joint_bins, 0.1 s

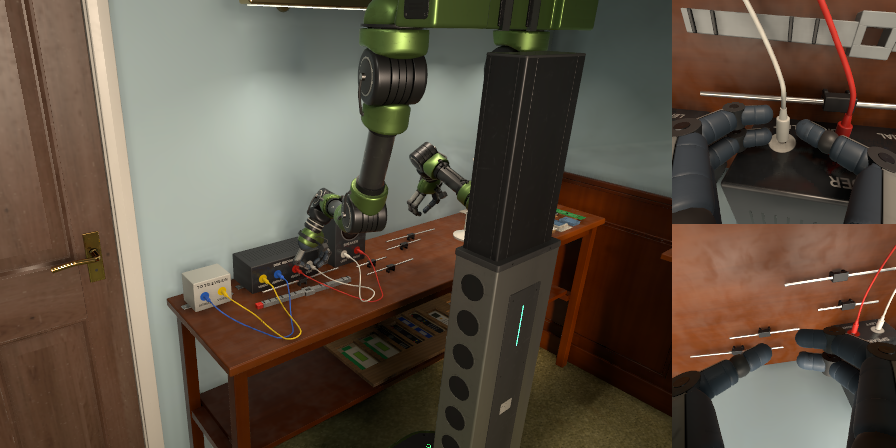R joints 1 -12 122 -37 -96 -93, 422 -287 192, 22 6 -97, 3 100 6, 21, tips 0 -19 130, 12 18 131, -12 18 130. L joints -21 14 68 -32 -89 -70, 535 95 44, 6 -14 -99, 8 99 -13, 20, tips 0 19 129, 12 -18 131, -12 -18 131. Torso joints 789. Base. Camera -738 1010 820, 73 -58 -37, -61 -79 2

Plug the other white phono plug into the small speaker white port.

128 128 128 128 128 128 42 128 128 128 128 128 128 128 128 128 128 128 127 128 128 131 40 128 128 128 128 128 128 128 128 128 128 128 128 128
